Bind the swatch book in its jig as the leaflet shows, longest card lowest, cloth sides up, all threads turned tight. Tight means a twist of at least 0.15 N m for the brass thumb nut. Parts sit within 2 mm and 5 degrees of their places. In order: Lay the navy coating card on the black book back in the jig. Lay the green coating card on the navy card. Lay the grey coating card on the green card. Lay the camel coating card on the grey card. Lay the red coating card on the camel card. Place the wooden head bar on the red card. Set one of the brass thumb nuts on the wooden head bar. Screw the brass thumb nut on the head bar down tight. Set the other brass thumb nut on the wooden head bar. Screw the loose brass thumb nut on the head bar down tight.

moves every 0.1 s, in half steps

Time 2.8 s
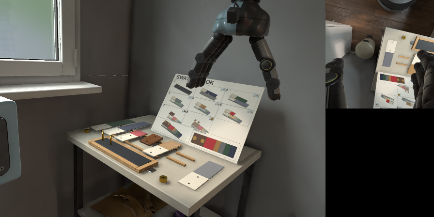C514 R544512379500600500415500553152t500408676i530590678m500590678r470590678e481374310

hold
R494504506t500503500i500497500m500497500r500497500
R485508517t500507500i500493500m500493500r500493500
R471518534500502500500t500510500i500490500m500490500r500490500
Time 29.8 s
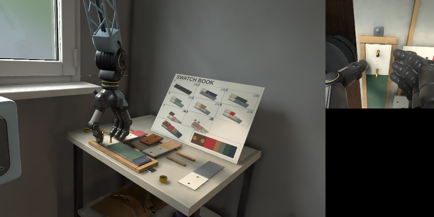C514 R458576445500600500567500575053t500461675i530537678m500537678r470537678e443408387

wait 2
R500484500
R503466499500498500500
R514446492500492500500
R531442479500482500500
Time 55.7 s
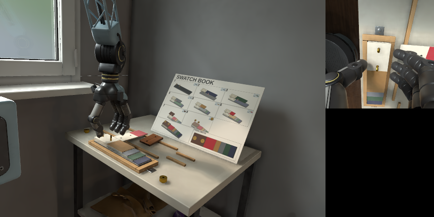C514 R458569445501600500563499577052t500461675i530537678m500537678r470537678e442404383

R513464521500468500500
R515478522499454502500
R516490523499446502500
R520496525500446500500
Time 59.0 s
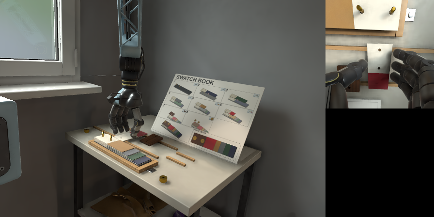C514 R472578466500600499426501567052t500461675i530537678m500537678r470537678e471423389

R498506499
hold
R500500500
R500500500
hold
Rt500501500i500499500m500498500r500498500
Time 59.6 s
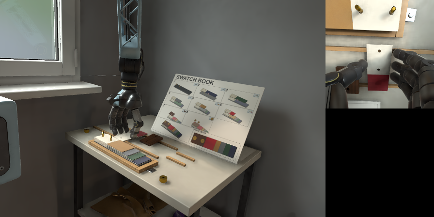C514 R472579466500600499426501567052t500461675i530537678m500537678r470537678e471424390

R500500500t500504500i500495500m500495500r500495500
R500502500
Rt500504500m500495500r500495500
Rt500504500i500496500m500495500r500495500
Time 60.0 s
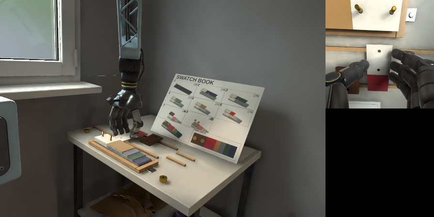C514 R472579466500600499426501567044t500465675i530532678m500532678r470532678e471424390

Rt500504500i500496500m500495500r500495500
Rt500504500i500496500m500495500r500495500
Rt500504500i500496500m500495500r500495500
Rt500504500i500496500m500495500r500495500
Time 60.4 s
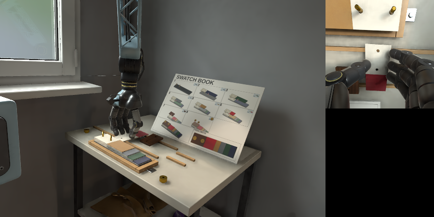C514 R472579466500600499426501567035t500468676i530528678m500527678r470527678e471424390

Rt500504500i500496500m500495500r500495500
Rt500499500i500496500m500494500r500494500
Ri500496501m500494500r500494500
Ri500496501m500499500r500494500
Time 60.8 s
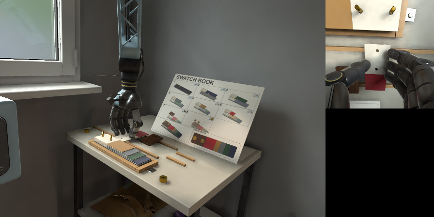C514 R471579466500600500426500567033t500467676i530524678m500523679r470523679e471424389

Ri500495500r500499499
Ri500494500
Rt500504499i500497499m500497499r500497499
Rt500511497i500494498m500493498r500493498
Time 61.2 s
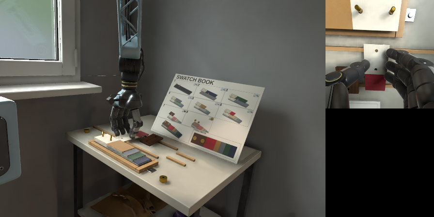C514 R472579466500600499426500567033t500466676i530522679m500522678r470522678e472424389

Rt500519494i500490496m500489496r500489497
Rt500521493i500489496m500489496r500488496
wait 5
R501486498
R501470498500502500500
R500460500500516500500
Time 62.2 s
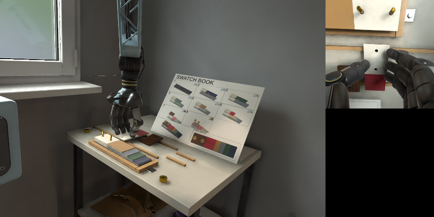C514 R472576466500600499426501567033t500466676i530521679m500522678r470522678e471422388

R498464499500532500500
R498464496500548500500
R496462491500556500500
R491462483500560500500
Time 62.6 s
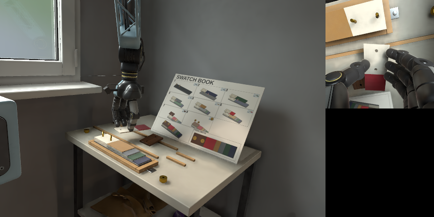C514 R471569465500600500449500586033t500466676i530521679m500522678r470522678e467416386

R486468480500558500500
R483476474500558500500
R481482468500558500500
R481488466498560499500
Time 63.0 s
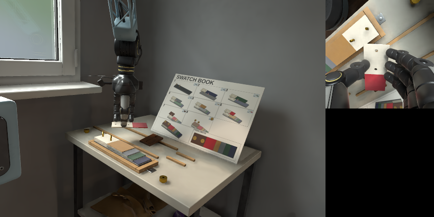C514 R468564460500600500487500599033t500466676i530521679m500522678r470522678e459409383

R478494466498558499500
R476498465498558499500
R477500464501558498500
R477502464501560498500
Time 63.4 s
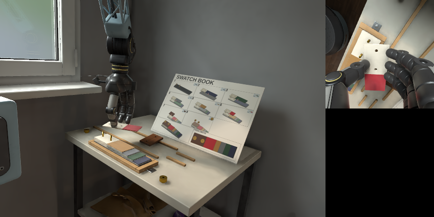C514 R464563453500600500528500596033t500466676i530521679m500522678r470522678e450404382

R479504465501558498500
R480508470498552499500
R485508475498542499500
R489516482500528500500
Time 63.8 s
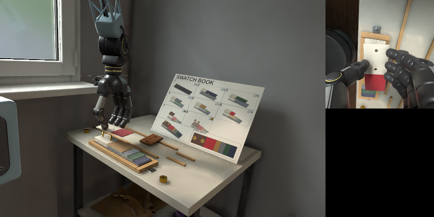C514 R460564447501600500561499579033t500466676i530521679m500522678r470522678e442402381

R493520489500514500500
R499516495
hold
R500500500500500500500
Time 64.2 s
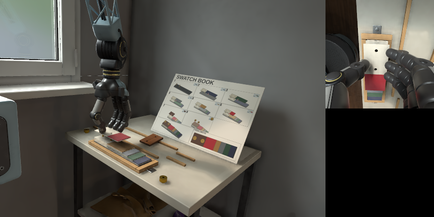C514 R459567446501600500566499575033t500466676i530521679m500522678r470522678e441403382

hold
hold
R500502500
R500504500499502502500
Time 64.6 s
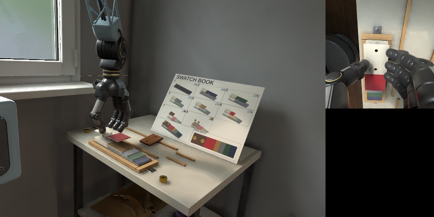C514 R459567446501600500566499575033t500466676i530521679m500522678r470522678e441403383

R500508500
R500510500
R500510500
R500510500
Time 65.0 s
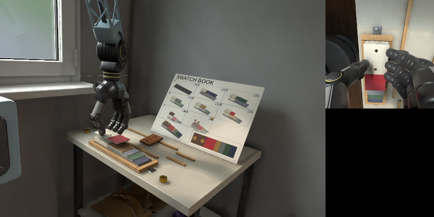C514 R459569446500600499567500575033t500466676i530521679m500522678r470522678e442404384

R501510498
R501510498
R501510498
R500510500
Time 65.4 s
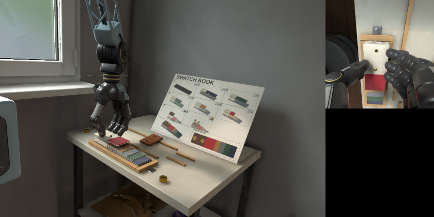C514 R459571446500600500567500575033t500466676i530521678m500522678r470521678e442405384

R500500500
hold
hold
hold
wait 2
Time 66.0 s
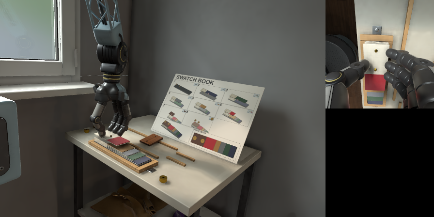C514 R459571446500600500567500575033t500466676i530521678m500521678r470521678e442405384

hold
R499498502
hold
R497502501
R500508500
